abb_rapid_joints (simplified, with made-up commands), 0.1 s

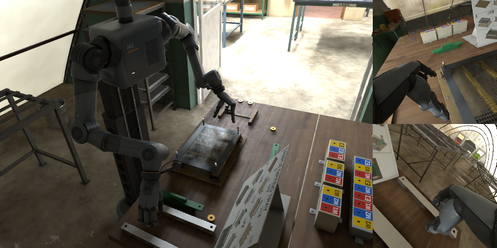R joints -3 24 -15 101 -14 -84 86, 493 -371 91, 6 3 -100, 41 -91 -1, 45, tips 17 16 124, 26 77 125, 6 77 125, -15 78 121. L joints -35 65 -24 126 0 -29 88, 359 286 94, 5 -37 -93, -95 -29 7, 63, tips 17 9 123, 28 -97 126, 6 -44 75, -13 -41 66. Torso joints 818. Base. Camera 991 -745 893, -54 62 -57, 78 63 -6
T_ROB_R: MoveAbsJ [-3.3,23.5,-15.4,100.6,-14.4,-83.6,86.3], v10, fine, tool0;
T_ROB_R: g_MoveTo 44.7;
T_ROB_R: Set_thumb [17.1,15.8,123.7];
T_ROB_R: Set_index [26.3,77.2,124.7];
T_ROB_R: Set_middle [5.6,76.7,124.7];
T_ROB_R: Set_ring [-15.3,77.8,121.1];
T_ROB_L: MoveAbsJ [-34.9,65.4,-23.9,125.5,0.4,-29.5,87.9], v10, fine, tool0;
T_ROB_L: g_MoveTo 62.7;
T_ROB_L: Set_thumb [16.8,8.9,123.1];
T_ROB_L: Set_index [28.1,-97.0,126.2];
T_ROB_L: Set_middle [5.6,-43.8,74.6];
T_ROB_L: Set_ring [-13.1,-40.5,66.3];
Set_torso [817.8];
Set_base [0.0,0.0,0.0];

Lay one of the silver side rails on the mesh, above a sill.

T_ROB_R: MoveAbsJ [1.2,22.5,-12.4,93.8,-14.6,-87.2,89.2], v300, fine, tool0;
T_ROB_R: g_MoveTo 44.3;
T_ROB_R: Set_thumb [17.0,15.4,123.7];
T_ROB_R: Set_index [26.3,76.9,124.0];
T_ROB_R: Set_middle [5.6,76.6,124.8];
T_ROB_R: Set_ring [-15.6,77.5,121.1];
T_ROB_L: g_MoveTo 62.6;
T_ROB_L: Set_thumb [17.1,8.2,123.3];
T_ROB_L: Set_index [28.3,-101.2,124.6];
T_ROB_L: Set_middle [5.6,-43.8,74.1];
T_ROB_L: Set_ring [-13.2,-40.5,65.8];
